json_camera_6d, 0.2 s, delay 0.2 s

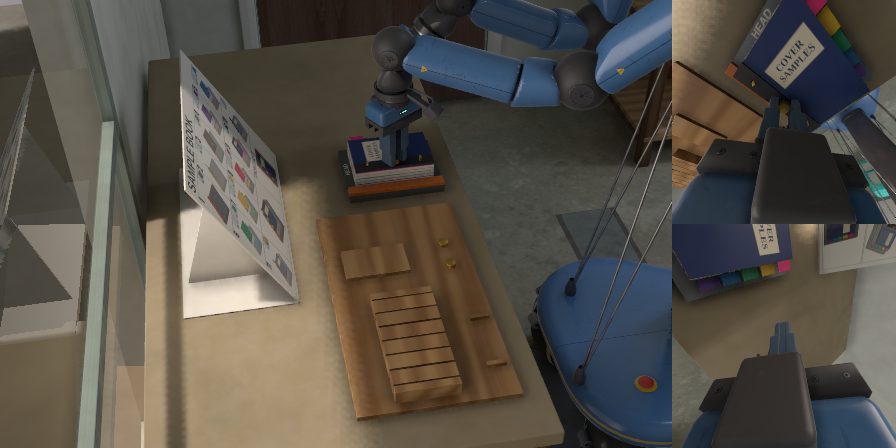R 94 -268 1869, -59 70 40, -79 -40 -47, 0. L 108 -128 1755, 4 76 64, 77 -43 46, 16. Base. Camera 1109, -5 -77 -64
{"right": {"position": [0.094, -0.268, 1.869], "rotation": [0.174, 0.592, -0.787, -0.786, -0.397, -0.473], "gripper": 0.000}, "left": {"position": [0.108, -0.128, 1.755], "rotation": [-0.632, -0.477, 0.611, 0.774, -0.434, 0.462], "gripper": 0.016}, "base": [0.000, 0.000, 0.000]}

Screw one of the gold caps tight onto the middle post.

{"right": {"position": [0.093, -0.267, 1.869], "rotation": [0.174, 0.592, -0.787, -0.787, -0.396, -0.472], "gripper": 0.000}, "left": {"position": [0.109, -0.120, 1.760], "rotation": [0.269, -0.631, 0.728, 0.962, 0.135, -0.238], "gripper": 0.000}, "base": [0.000, 0.000, 0.000]}
